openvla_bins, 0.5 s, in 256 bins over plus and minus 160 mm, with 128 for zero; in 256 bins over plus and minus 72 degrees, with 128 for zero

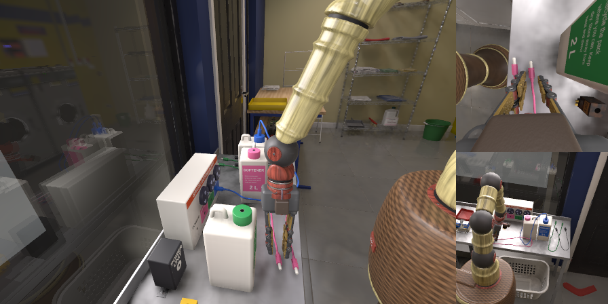R 139 263 593, 3 97 26, -100 1 9, 28. Camera 539, -5 -90 -44

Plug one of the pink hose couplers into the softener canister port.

129 136 132 128 128 128 55
